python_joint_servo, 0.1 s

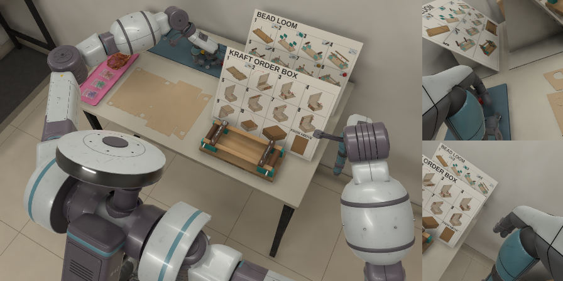R joints 120 90 -41 120 -87 94 -150, 545 -478 1127, 0 1 -100, 100 0 0, 119, tips 21 -14 152, 30 130 154, 6 130 155. L joints 127 41 -90 75 114 -60 -43, 895 161 831, 0 0 -100, -34 94 0, 13, tips 24 -35 133, 26 -82 135, 8 -54 93. Torso joints 252. Base. Camera -93 -442 2068, 45 28 -85, 47 -88 -5
right.servo_j([2.095, 1.575, -0.715, 2.096, -1.523, 1.637, -2.614])
right.gripper.move(0.119)
right.move_thumb(0.021, -0.014, 0.152)
right.move_index(0.030, 0.130, 0.154)
right.move_middle(0.006, 0.130, 0.155)
left.servo_j([2.220, 0.712, -1.575, 1.309, 1.992, -1.052, -0.747])
left.gripper.move(0.013)
left.move_thumb(0.024, -0.035, 0.133)
left.move_index(0.026, -0.082, 0.135)
left.move_middle(0.008, -0.054, 0.093)
torso.move(0.252)
base.move(0.000, 0.000, 0.000)

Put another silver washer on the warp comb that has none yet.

left.servo_j([2.201, 0.716, -1.572, 1.316, 1.978, -1.032, -0.754])
